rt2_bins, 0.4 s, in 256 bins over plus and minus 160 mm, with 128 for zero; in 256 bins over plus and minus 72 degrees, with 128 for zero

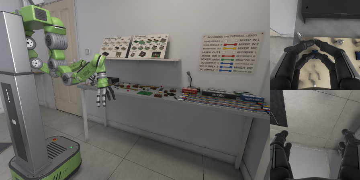R 64 -649 841, -1 -20 -98, 98 21 -5, 126, tips 18 -74 147, 18 74 147, -18 74 147, -18 -74 147. L 680 52 838, 60 -1 -80, 0 -100 1, 0, tips 18 7 146, 18 -9 147, -18 -8 147, -18 7 147. Base. Camera -542 -1128 1107, 88 41 -24, 43 -90 2

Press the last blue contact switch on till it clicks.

0 128 128 128 128 128 128 0 128 128 128 128 128 128 128 128 128 128 128 128 128 128 121 128 128 128 254 128 124 126 128 135 125 128 135 125 128 120 125 128 128 128
